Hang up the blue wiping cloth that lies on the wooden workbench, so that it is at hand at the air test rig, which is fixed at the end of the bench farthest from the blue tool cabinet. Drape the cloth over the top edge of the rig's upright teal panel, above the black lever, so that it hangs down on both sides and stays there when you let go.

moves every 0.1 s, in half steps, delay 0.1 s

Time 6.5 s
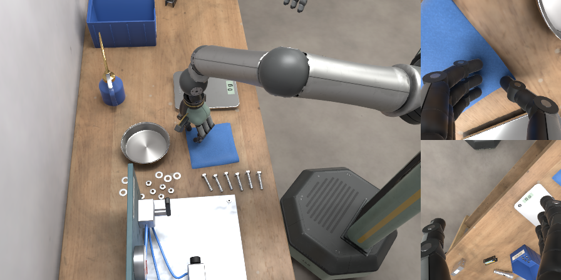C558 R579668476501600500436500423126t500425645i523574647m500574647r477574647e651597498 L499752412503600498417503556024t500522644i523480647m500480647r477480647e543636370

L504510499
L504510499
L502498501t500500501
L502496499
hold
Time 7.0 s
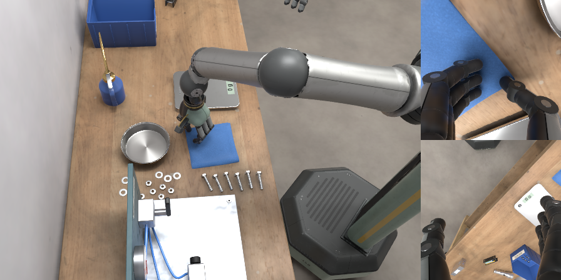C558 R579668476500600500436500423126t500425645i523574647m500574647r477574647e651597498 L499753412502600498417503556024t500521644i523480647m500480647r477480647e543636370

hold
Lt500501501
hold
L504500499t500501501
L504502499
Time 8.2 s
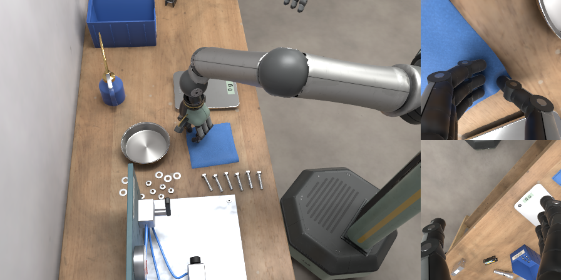C558 R579668476501600499436500423126t500425645i523574647m500574647r477574647e651597498 L499754412502600498417502556013t500516645i523485647m500485647r477485647e543636370

Lt500496500i500505500m500506500r500506500
Lt500496501i500505500m500506500r500506500
Lt500496501i500505500m500506500r500506500
Lt500496500i500505500m500506499r500507499
Lt500495500i500505500m500507499r500507499
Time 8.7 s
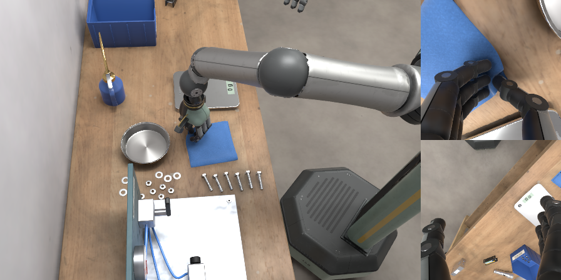C558 R579668476501600499436500423126t500425645i523574647m500574647r477574647e651597498 L499753412502600498417503556001t500511645i523492647m500493647r477493647e543636370

Lt500499500i500506500
Lt500498499i500501499m500503499r500502499
Lt500492497i500503498m500506497r500504498
Lt500487494i500505497m500509496r500506497
Lt500485494i500506498m500510496r500507497
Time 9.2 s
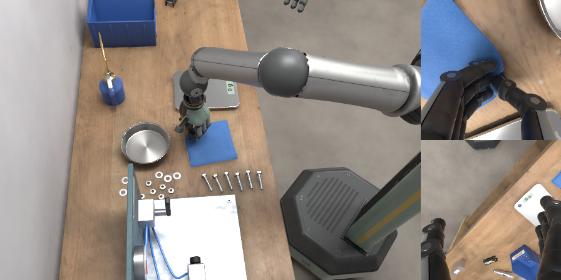C558 R579668476501600499436500423126t500425645i523574647m500574647r477574647e651597498 L499753412502600498417503556000t500509645i523498646m500494648r477499646e543636370

Lt500487494
hold
hold
hold
L504494499
L504482499
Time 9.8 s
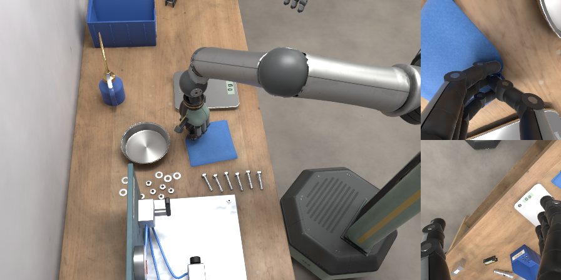C558 R579668476501600499436500423126t500425645i523574647m500574647r477574647e651597498 L499753412502600498417503556000t500505644i523503644m500493648r477504644e543636370

L502464499
L502450499m500512495
L504448501
L504458501
L502476501
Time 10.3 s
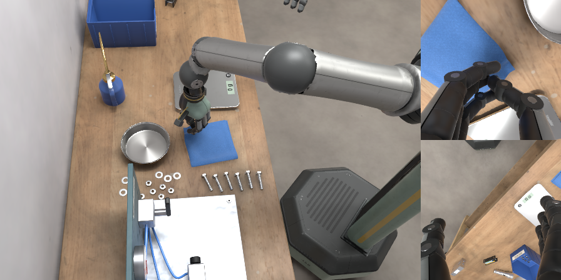C558 R579668476501600499436500423126t500425645i523574647m500574647r477574647e651597498 L499744412502600498417503556000t500504643i523503644m500492649r477505644e545631368

hold
Lt500499500i500495502m500506497r500493502
hold
L504496499t500498499i500496501
Lt500496498i500499500m500508496r500499500
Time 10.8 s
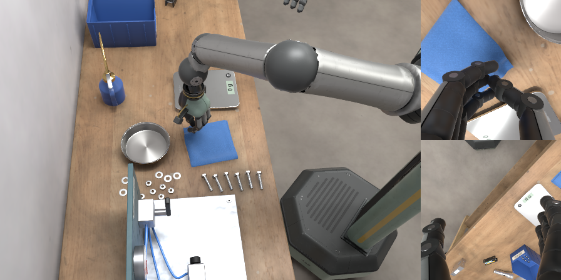C558 R579668476501600499436500423126t500425645i523574647m500574647r477574647e651597498 L499742412503600498417503556000t500505644i523500645m500492649r477500645e545630368

Lt500498499i500499500m500506497r500499500
Lt500501500i500498501m500505498r500499501
hold
Lm500505498
Lt500499499
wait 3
L504502501500498500500t500503500i500496500m500500498r500496500
L502506501t500512501i500487501m500491499r500487501
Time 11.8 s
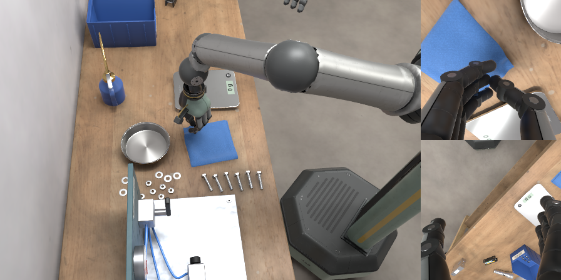C558 R579668476501600500436500423126t500425645i523574647m500574647r477574647e651597498 L499742412503600498417503556000t500506644i523498646m500492648r477498647e545629368

L502508501500498500500t500518501i500482500m500488499r500482500
L501510502t500516501i500483500m500485500r500483500
L501510502499498502500
L502508501m500495500
L504508501502498501500t500502500
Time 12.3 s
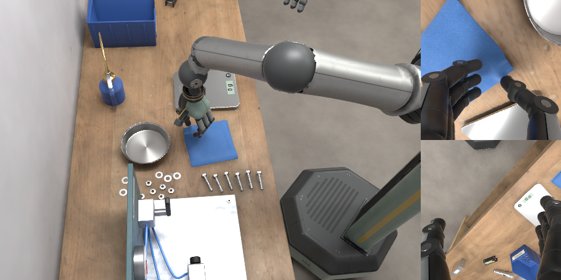C558 R579668476501600499436500423126t500425645i523574647m500574647r477574647e651597498 L499745412502600498416503555028t500523645i523479646m500478647r477479647e545631369

L502508501
L502508501500498500500
L502510501
L502510501500498500500
L502508501
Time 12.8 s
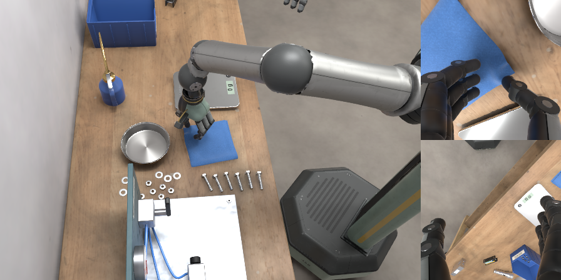C558 R579668476501600500436500423126t500425645i523574647m500574647r477574647e651597498 L498748412503600498415503553029t500524645i523477646m500477647r477477647e544633370

L502508501500498500500
L502508501
L503508503499498502500
L503508503499496502500
L502510501
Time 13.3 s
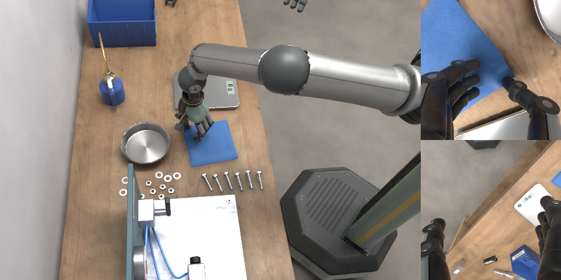C558 R579668476501600500436500423126t500425645i523574647m500574647r477574647e651597498 L498751413502600498414503552029t500524645i523477646m500477647r477477647e544635371

L502510499
L504510499
L504508499
L502508501
L504512499
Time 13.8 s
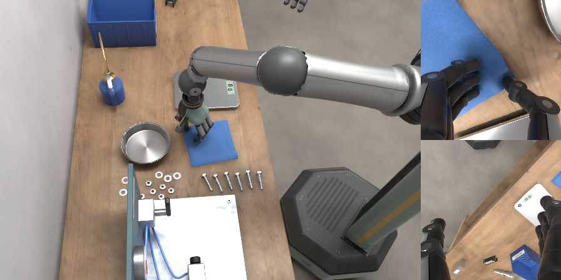C558 R579668476501600500436500423126t500425645i523574647m500574647r477574647e651597498 L498754413502600498414502551029t500524645i523477646m500477647r477477647e543636371

L504496499
Lt500502501
hold
hold
hold
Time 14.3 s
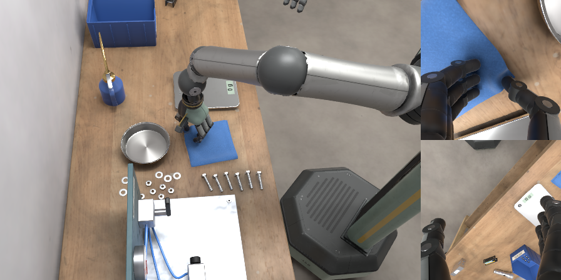C558 R579668476501600499436500423126t500425645i523574647m500574647r477574647e651597498 L498753413502600498414503551029t500524645i523477646m500477647r477477647e543636371

hold
L502502499
L502504501t500499500i500501500m500503500r500502500
Lt500496500i500504500m500506500r500505500
hold
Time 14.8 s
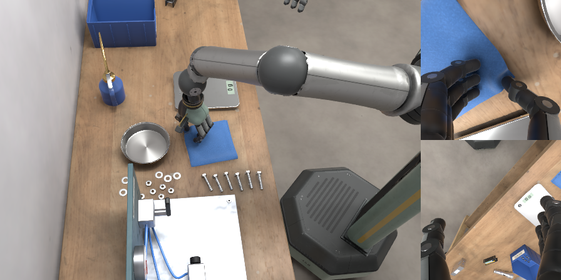C558 R579668476501600500436500423126t500425645i523574647m500574647r477574647e651597498 L498754413502600498414502551028t500524644i523477646m500478647r477478647e543637371

Lt500496500i500504500m500506499r500505500
Lt500496500i500504500m500506499r500505500
L505502497i500504500m500506500r500505500
Lt500496501i500504500r500505500
Li500505500m500505500r500505500
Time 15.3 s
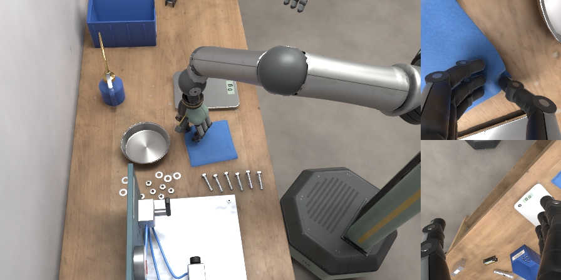C558 R579668476501600499436500423126t500425645i523574647m500574647r477574647e651597498 L498754413502600499414502551015t500519644i523483646m500487647r477485647e543637371

Lt500496501m500506500r500505500
Lt500495500i500505500m500506500r500505500
Lt500495500i500505500m500505500r500506500
Lt500495500i500505500m500506500r500506500
Lt500495500i500505500m500506499r500506499
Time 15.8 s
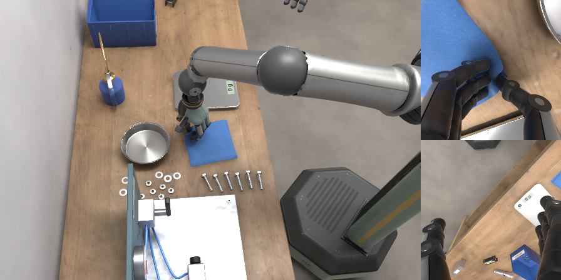C558 R579668476501600499436500423126t500425645i523574647m500574647r477574647e651597498 L498753413502600499414502551003t500514645i523490647m500493647r477492647e543637371

Lt500495500i500505500m500506499r500506499
Lt500499500i500505500r500506500
Li500505500
Lt500500499i500505500m500503499
Lt500495498i500501499m500505498r500502498
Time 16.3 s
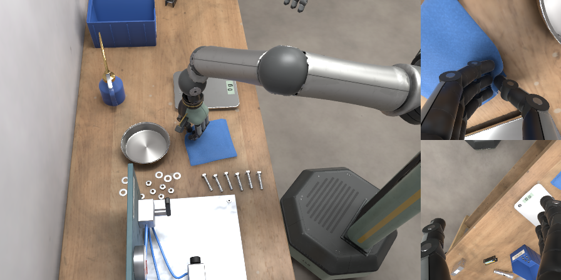C558 R579668476501600499436500423126t500425645i523574647m500574647r477574647e651597498 L498753413502600499414502551000t500513646i523496647m500495648r477498647e543636371

Lt500489496i500502498m500507497r500504497
Lt500485494i500504497m500509496r500506496
Lt500485494
hold
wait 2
L505492497500494500500
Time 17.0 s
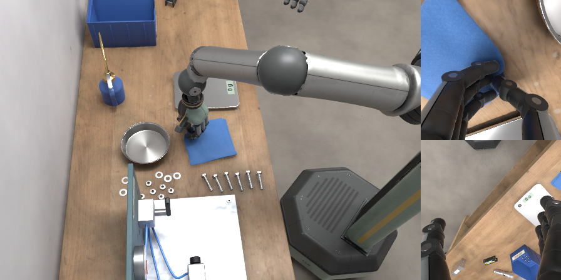C558 R579668476501600499436500423126t500425645i523574647m500574647r477574647e651597498 L498753413502600499414502551000t500511645i523501644m500494648r477503644e543637372

L505480497500486500500
L504462501501484502500r500501500
L504446501499484502500m500512495
L502428501499484502500
L502418501499484502500
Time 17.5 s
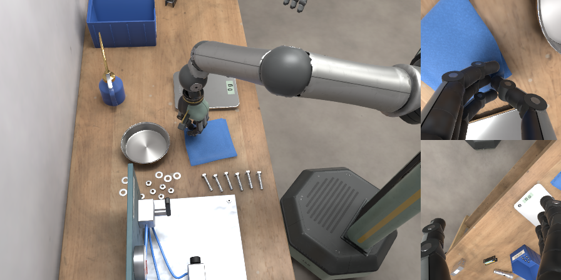C558 R579668476501600500436500423126t500425645i523574647m500574647r477574647e651597498 L498746413501600499409501541000t500509644i523502644m500493648r477504644e544633368

L502406501501484502500r500501500
L504402499499484502500
L503402497499484502500e517462490
L503402497499484502500t500489495e517466492
L506402493499482502500i500501500
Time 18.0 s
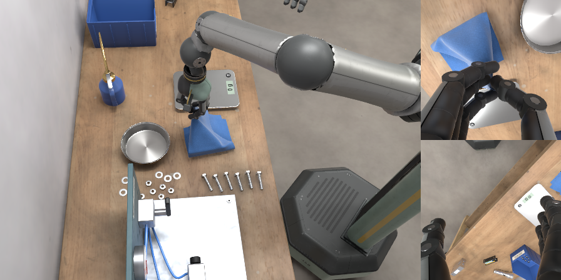C558 R579668476501600499436500423126t500425645i523574647m500574647r477574647e651597498 L498722413499600500404499527000t500508644i523502644m500492649r477505644e549621363

L510404488500484500500
L512402481499484502500
L513406475499484502500m500514495
L517406471499484502500e534454491
L518408468499484502500m500514494e541446495
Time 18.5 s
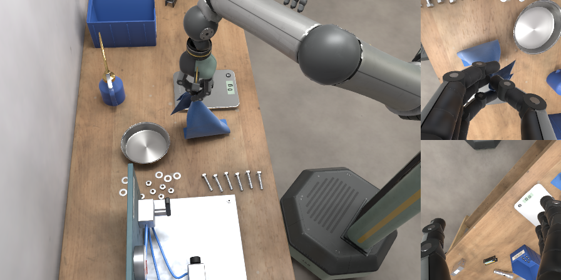C558 R579668476501600499436500423126t500425645i523574647m500574647r477574647e651597498 L500697409497600500401497512000t500508644i523502644m500492649r477505644e556611357

L520418466499484502500e540448497
L518426468500484500500e539454501
L517436471500484500500e536460504
L513450477499484502500
L510472488
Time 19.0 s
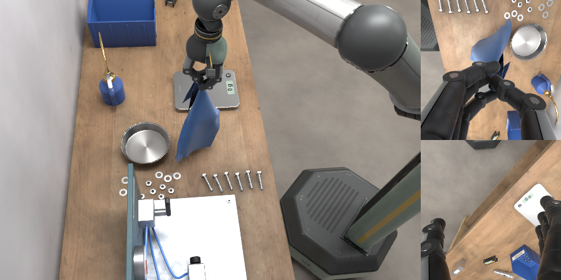C558 R579668476501600499436500423126t500425645i523574647m500574647r477574647e651597498 L504676400496600500400496497000t500507644i523503644m500492649r477505644e568597354

L505490497
L502498501498500499500
Lt500490495
hold
hold
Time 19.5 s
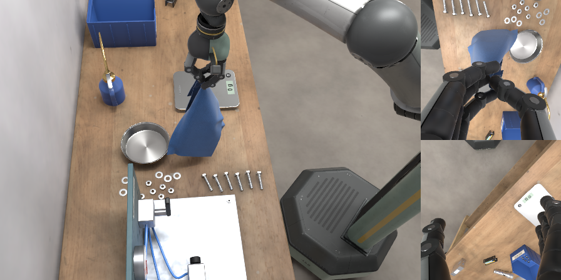C558 R579668476501600499436500423126t500425645i523574647m500574647r477574647e651597498 L504672398496600499400495492000t500507644i523503644m500492649r477505644e570596355

hold
hold
hold
hold
hold
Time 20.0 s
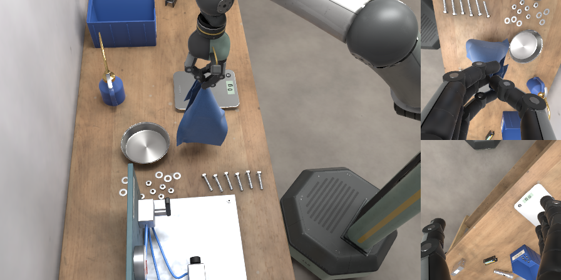C558 R579668476501600500436500423126t500425645i523574647m500574647r477574647e651597498 L505672398495600499400495492000t500507644i523503644m500492649r477505644e570596354

hold
hold
hold
hold
hold
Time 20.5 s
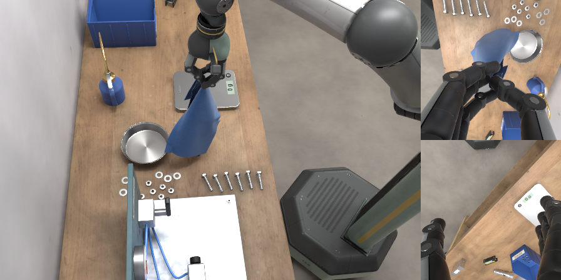C558 R579668476501600500436500423126t500425645i523574647m500574647r477574647e651597498 L504672398495600499400495492000t500507644i523503644m500492649r477505644e570596354

hold
hold
hold
hold
hold
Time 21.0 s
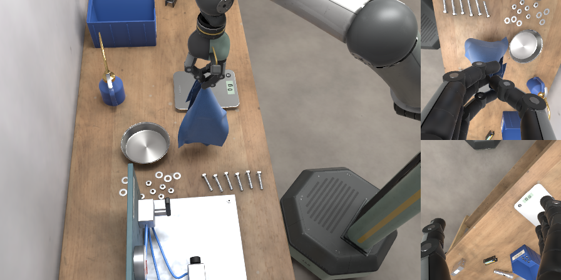C558 R579668476501600499436500423126t500425645i523574647m500574647r477574647e651597498 L504672398495600499400495492000t500507644i523503644m500492649r477505644e570596354

hold
hold
hold
hold
hold
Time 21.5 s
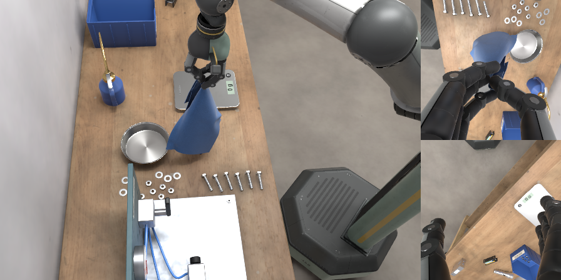C558 R579668476501600499436500423126t500425645i523574647m500574647r477574647e651597498 L504672398495600499400495492000t500507644i523503644m500492649r477505644e570596354

hold
hold
hold
hold
hold
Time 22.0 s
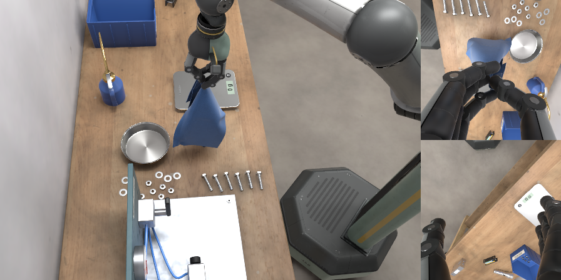C558 R579668476501600499436500423126t500425645i523574647m500574647r477574647e651597498 L504672398495600499400495492000t500507644i523503644m500491649r477505644e570596354

hold
hold
hold
hold
hold
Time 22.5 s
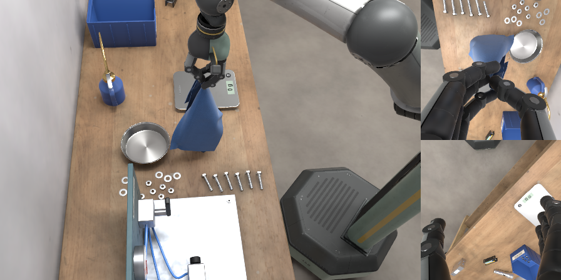C558 R579668476501600499436500423126t500425645i523574647m500574647r477574647e651597498 L504672398495600499400495492000t500507644i523503644m500491649r477505644e570596354

hold
hold
hold
hold
hold
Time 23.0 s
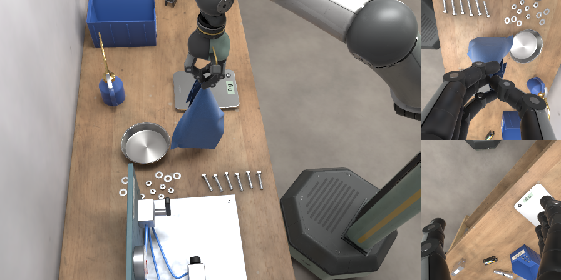C558 R579668476501600499436500423126t500425645i523574647m500574647r477574647e651597498 L504672398495600499400495492000t500507644i523503644m500491649r477505644e570596354

hold
hold
hold
hold
hold
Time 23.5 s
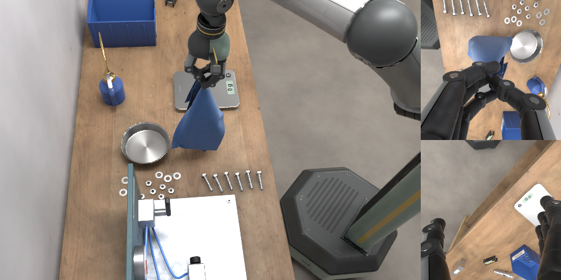C558 R579668476501600499436500423126t500425645i523574647m500574647r477574647e651597498 L504672398495600499400495492000t500507644i523503644m500491649r477505644e570596354

hold
hold
hold
hold
hold
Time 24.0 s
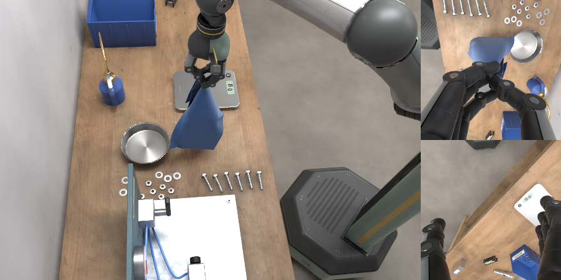C558 R579668476501600499436500423126t500425645i523574647m500574647r477574647e651597498 L504672398495600499400495492000t500507644i523503644m500491649r477505644e570596354

hold
hold
hold
hold
hold
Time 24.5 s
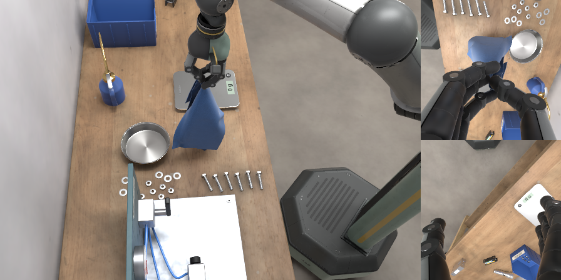C558 R579668476501600499436500423126t500425645i523574647m500574647r477574647e651597498 L504672398495600499400495492000t500507644i523503644m500491649r477505644e570596354

hold
hold
hold
hold
L505492483501500502500
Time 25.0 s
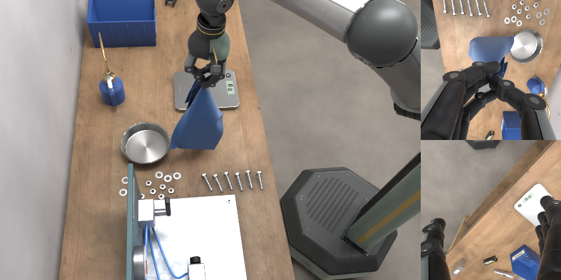C558 R579668476501600499436500423126t500425645i523574647m500574647r477574647e651597498 L504672398495600499400495492000t500507644i523503644m500491649r477505644e570596354

L508486465500500506500
L509484453500500506500
L508482450498500506500e522490473
L507480446498500506500e532484476
L508478442498500508500e532488470
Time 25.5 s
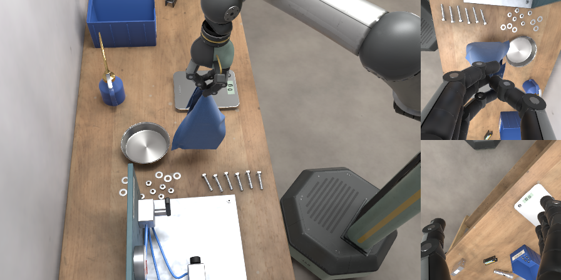C558 R579668476501600500436500423126t500425645i523574647m500574647r477574647e651596499 L505670389491600500401491492000t500507644i523503644m500491649r477505644e574595347

L508478436498500508500e529498463
L508476429500500506500e529500463
L509474426500498506500e538490469
L509472419498498506500e543486473
L510470415498500506500e539492474
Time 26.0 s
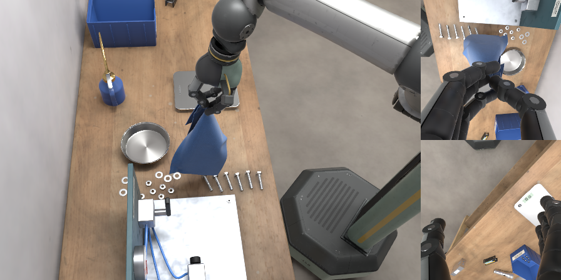C558 R579668476501600499436500423126t500425645i523574647m500574647r477574647e651597498 L506664371485599499401485492000t500507644i523503644m500491649r477505644e584593336

L508472413498500506500
L498474406498500508500
L485482406498500508500
L465496413498500506500
L447510424498500506500
